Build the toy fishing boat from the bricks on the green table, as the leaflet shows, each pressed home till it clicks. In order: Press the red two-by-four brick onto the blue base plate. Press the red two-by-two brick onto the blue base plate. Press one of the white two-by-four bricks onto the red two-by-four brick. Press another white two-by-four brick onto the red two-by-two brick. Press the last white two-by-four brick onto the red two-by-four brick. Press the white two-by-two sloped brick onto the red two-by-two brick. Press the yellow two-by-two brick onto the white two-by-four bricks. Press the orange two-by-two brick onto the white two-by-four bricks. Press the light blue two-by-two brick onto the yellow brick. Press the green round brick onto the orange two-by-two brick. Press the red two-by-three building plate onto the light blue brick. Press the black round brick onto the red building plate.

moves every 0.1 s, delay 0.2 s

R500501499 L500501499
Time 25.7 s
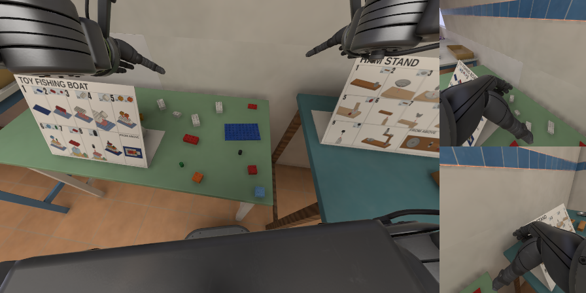C556 R566547349477568570592492538081t513490603i518589604m503590605r489590602l476588586e603501257 L458548333545567558579499439081t513510603i518411604m503411605r489410602l476412586e391512258

hold
Ri501500500r500491501l500498501
Rm501500500r500464495l502480506
R500500499i502500500m502500500r502447472l505455497
Rr502459456l506450473
Rr502482464l503470461
Rl502491470 L500500499
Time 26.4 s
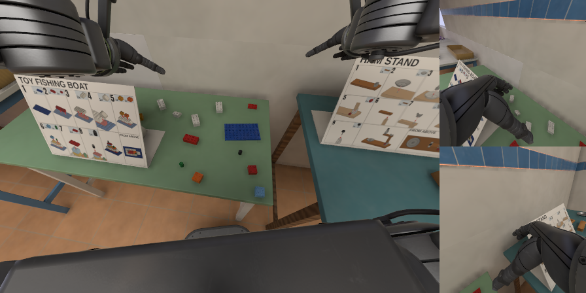C556 R566547349477568570592492538081t513490603i519589604m504590605r490551594l479563591e603501257 L458549333545567558579499439081t513510603i518411604m503411605r489410602l476412586e391512258

Rl500500487
Rr500501496
R501501499500500501500r500501497
R504503498500502506500r500500498
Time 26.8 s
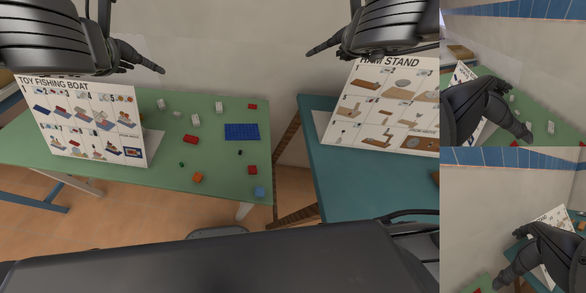C556 R566547349477568570592492538081t513489603i520589604m505590605r492533559l482532552e603501257 L458548333545567558579499439081t513510603i518411604m503411605r489410602l476412586e391512258

R509507497499505514500r500500499e510508494
R516513496499510526500e516513490
R521519496498515539500e523521485
R522525495497519553500e530531482
